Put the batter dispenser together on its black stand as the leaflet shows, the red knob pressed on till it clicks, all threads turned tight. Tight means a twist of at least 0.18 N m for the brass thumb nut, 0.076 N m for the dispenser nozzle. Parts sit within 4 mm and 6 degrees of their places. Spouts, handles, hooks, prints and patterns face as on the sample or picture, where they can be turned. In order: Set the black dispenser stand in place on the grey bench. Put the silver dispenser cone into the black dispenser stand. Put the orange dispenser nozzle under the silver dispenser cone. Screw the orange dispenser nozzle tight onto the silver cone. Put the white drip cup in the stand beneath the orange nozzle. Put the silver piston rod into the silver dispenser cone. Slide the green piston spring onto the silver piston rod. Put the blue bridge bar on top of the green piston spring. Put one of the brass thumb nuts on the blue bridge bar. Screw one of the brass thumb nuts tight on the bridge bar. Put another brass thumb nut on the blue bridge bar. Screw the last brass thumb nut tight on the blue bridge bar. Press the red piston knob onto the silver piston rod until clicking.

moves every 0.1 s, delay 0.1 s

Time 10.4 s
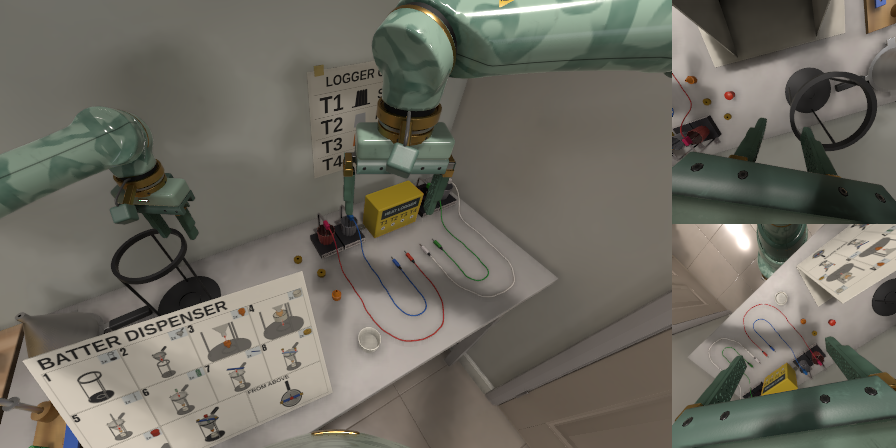C547 R522573323500600500400500498110e590510299 L421606338500600501400500508048e382553277 E500547

L499513499499499500500
hold
hold
hold
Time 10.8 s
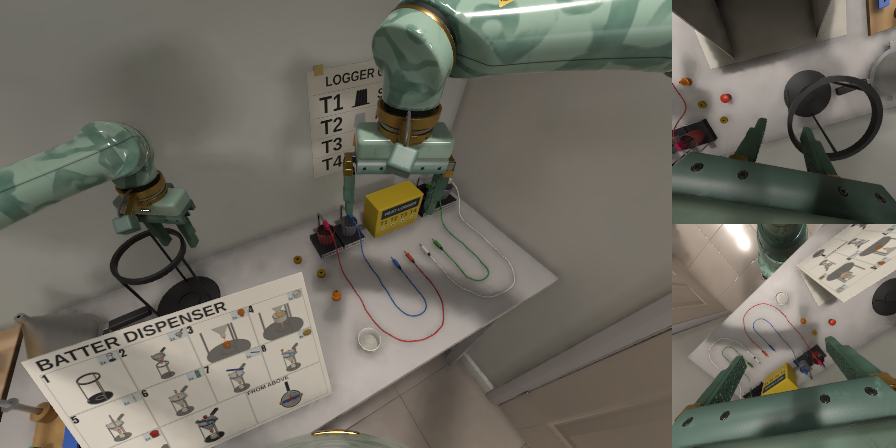C547 R522573323500600500400500498110e590510298 L421610337500600500400500507048e382555277 E500547

hold
L500500500
L498504497
L496512492
L495518491
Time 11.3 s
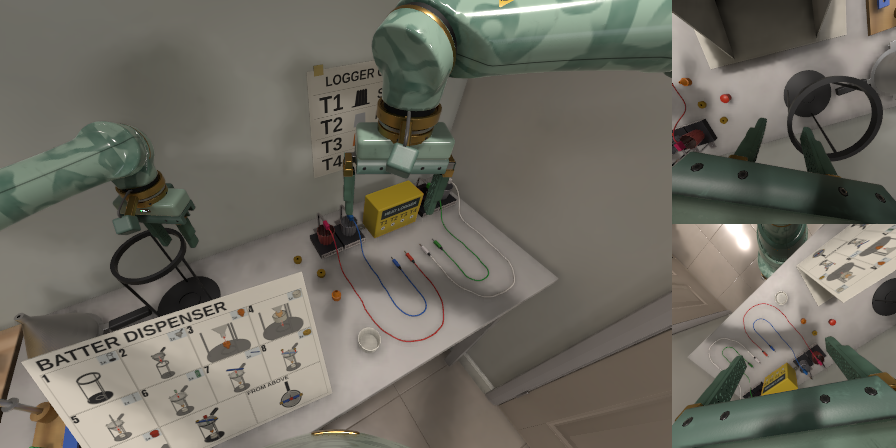C547 R522573323500600500400500498110e590510298 L420611336500600500400500507048e381556275 E500547

L496520492
L497521495
L499522498
L500519499
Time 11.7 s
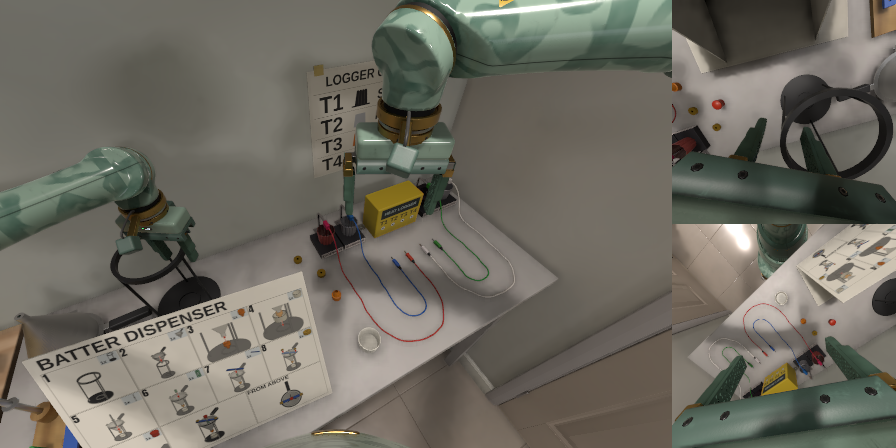C547 R522573323500600500400500498110e590510298 L418620334500600500400500507048e381560273 E500547

L500513499
L500506499
L501502500
hold
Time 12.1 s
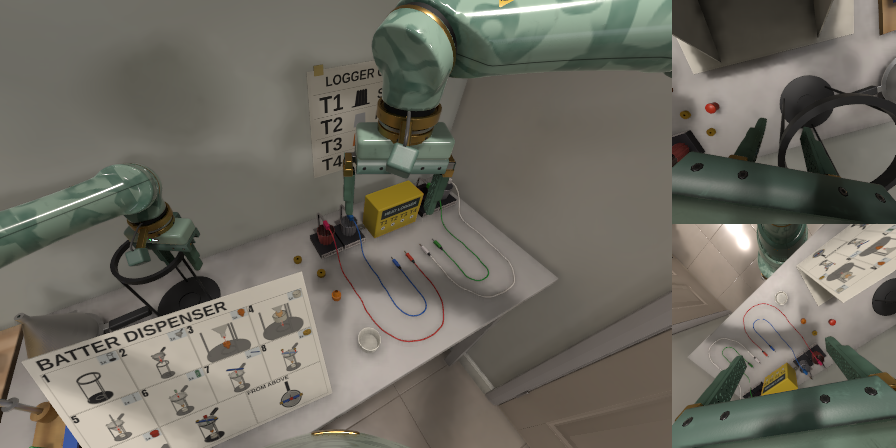C547 R522573323500600500400500498110e590510298 L418626334500600500400500507048e381561273 E500547

hold
L500499499500500500460
L500499499500500500460
L500499500500500500460
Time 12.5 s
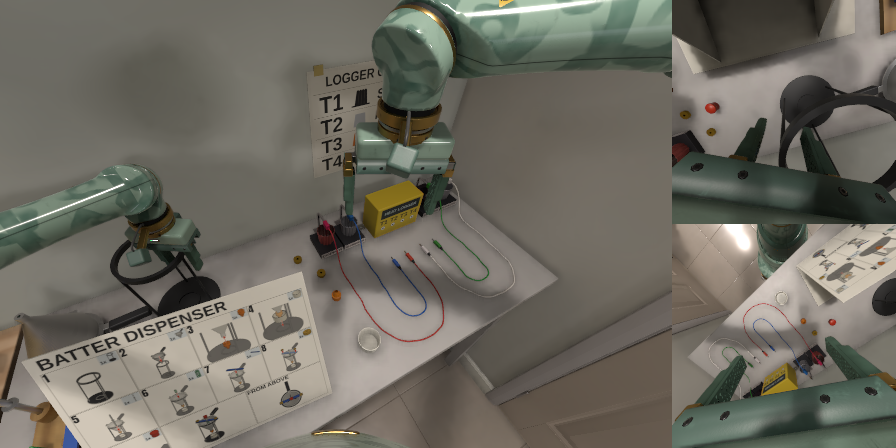C547 R522573323500600500400500498110e590510298 L418626334500600500400500507018e381561273 E500547

L500500500500500500482
hold
hold
hold
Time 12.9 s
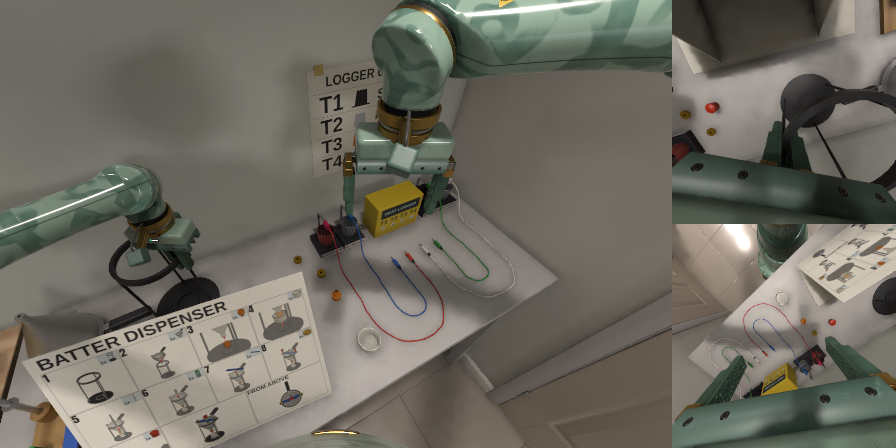C547 R522573323500600500400500498110e590510298 L418626334500600500400500507008e381561273 E500547

hold
L500485500
L500471500500498500500
L499471502501493501500
L498478502501489502500
